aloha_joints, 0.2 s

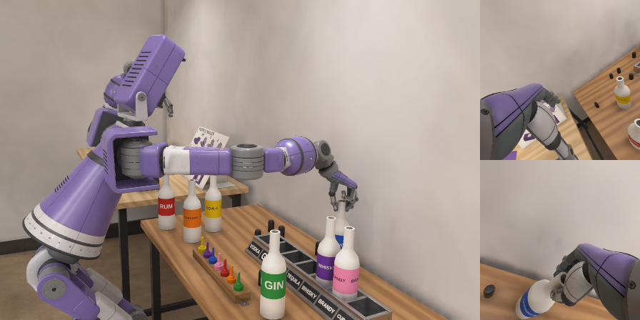R joints 121 38 -93 56 -111 58 -140, 728 -308 230, 1 0 -100, 97 -25 1, 20, tips 15 27 124, 24 62 126, 6 62 125, -10 40 60. L joints 10 81 82 107 93 -115 10, 313 475 467, 0 0 -100, -100 0 0, 96, tips 15 12 123, 23 -106 124, 6 -106 125, -10 -40 66. Torso joints 383. Base. Camera -201 -1440 703, 42 88 -22, 90 -43 2
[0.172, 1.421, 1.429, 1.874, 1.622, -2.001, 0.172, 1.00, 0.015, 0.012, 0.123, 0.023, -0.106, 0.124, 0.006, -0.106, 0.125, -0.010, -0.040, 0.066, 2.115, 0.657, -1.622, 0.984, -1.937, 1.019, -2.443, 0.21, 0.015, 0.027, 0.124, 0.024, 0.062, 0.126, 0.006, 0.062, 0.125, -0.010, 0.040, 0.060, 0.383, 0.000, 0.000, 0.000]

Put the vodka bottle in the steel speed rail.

[0.173, 1.420, 1.430, 1.874, 1.622, -2.003, 0.171, 1.00, 0.015, 0.012, 0.123, 0.023, -0.106, 0.124, 0.006, -0.106, 0.125, -0.010, -0.040, 0.066, 2.131, 0.659, -1.618, 0.987, -1.931, 1.038, -2.450, 0.05, 0.016, 0.042, 0.120, 0.022, 0.055, 0.123, 0.006, 0.054, 0.123, -0.010, 0.042, 0.058, 0.383, 0.000, 0.000, 0.000]
